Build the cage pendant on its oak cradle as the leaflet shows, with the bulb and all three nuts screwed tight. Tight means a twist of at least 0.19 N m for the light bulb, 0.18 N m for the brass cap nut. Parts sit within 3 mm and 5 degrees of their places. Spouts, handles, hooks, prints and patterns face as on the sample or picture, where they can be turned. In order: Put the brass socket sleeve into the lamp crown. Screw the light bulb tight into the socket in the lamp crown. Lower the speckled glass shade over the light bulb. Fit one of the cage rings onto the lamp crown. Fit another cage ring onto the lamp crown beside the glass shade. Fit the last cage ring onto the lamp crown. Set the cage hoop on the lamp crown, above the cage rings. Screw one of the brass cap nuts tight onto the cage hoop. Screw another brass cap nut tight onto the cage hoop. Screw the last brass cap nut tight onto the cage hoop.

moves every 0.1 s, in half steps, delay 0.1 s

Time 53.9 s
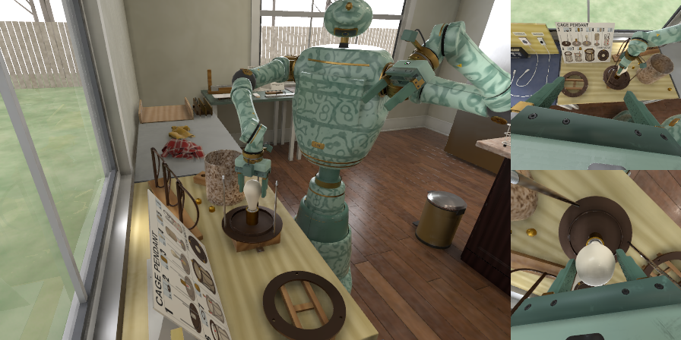C527 R499631463500600501592500460073e489547529 L576541432428568485488509599110e674546447

R501498502500500500497
hold
R500498500500502500497
R500500500
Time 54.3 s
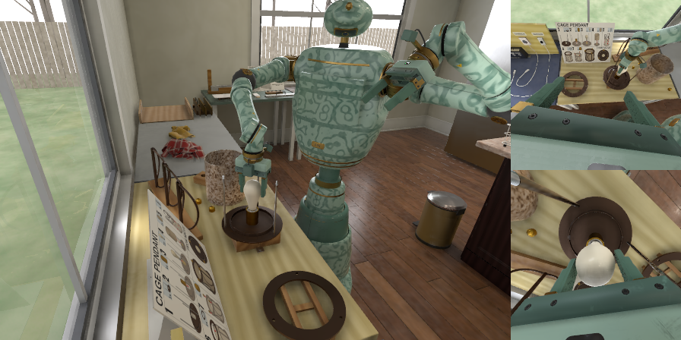C527 R499631463500600501592500461067e489547529 L576541432428568485488509599110e674546447

R500500500500500500497
hold
R501500502500500500497
hold
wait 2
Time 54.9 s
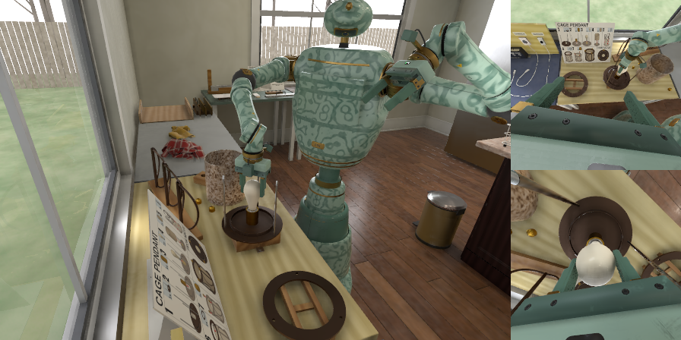C527 R499631463500600501592500460061e489547529 L576541432428568485488509599110e674546447

R501500502500546500500
R501500502500592500500
R501500502500612500500
R501500502500612500500e495512505
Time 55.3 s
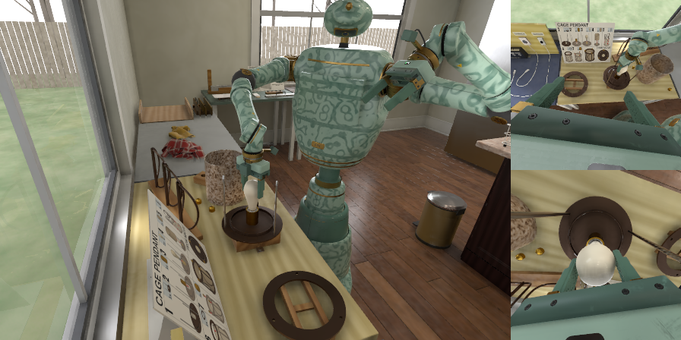C527 R499631463500600500567500426061e488548529 L576541432428568485488509599110e674546447

R501500502500612500500
R501500502500612500500
R501500502500614500500
R501500502500614500500
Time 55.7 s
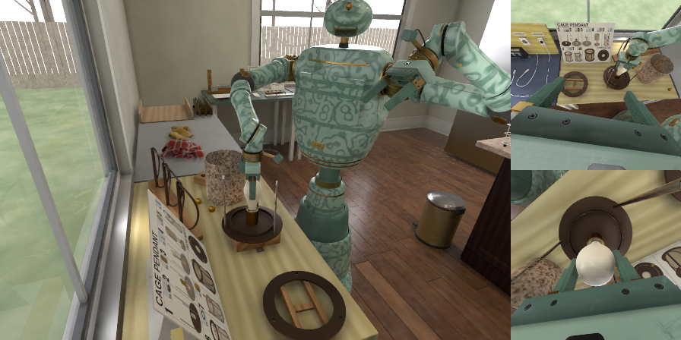C527 R499631463500600500492500400061e488550530 L576541432428568485488509599110e674546447

R501500502500614500500
R502500501500614500500
R502500501500614500500
R502500501500614500500
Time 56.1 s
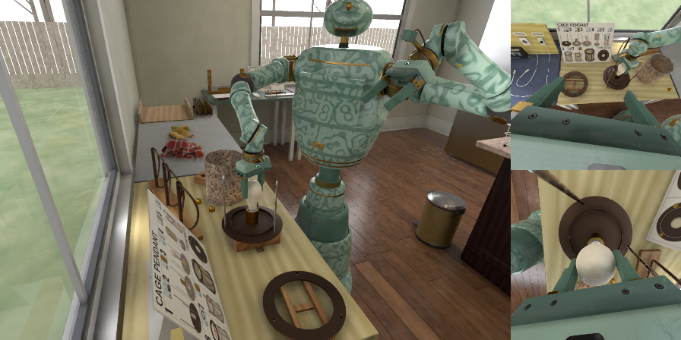C527 R499631463499600500421499439061e487551531 L576541432428568485488509599110e674546447

R502500501499614498500
R502500501499612498500
R502500501499616498496
R501500504500464500497
